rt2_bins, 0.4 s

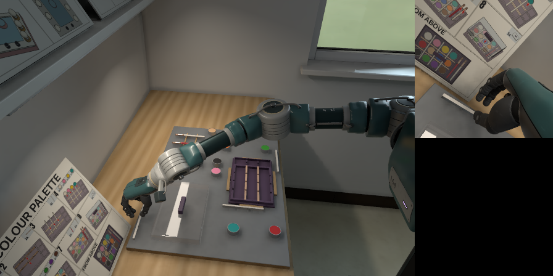R 783 -18 61, 8 1 -100, 99 7 8, 15, tips 15 32 124, 24 61 125, 6 62 125, -10 40 66, -21 39 59. Base. Camera 491 600 798, 10 -81 -57, -99 -13 1

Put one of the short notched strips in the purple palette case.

0 128 128 109 127 127 128 232 128 131 128 128 125 128 128 125 128 128 128 128 128 128 128 128 128 128
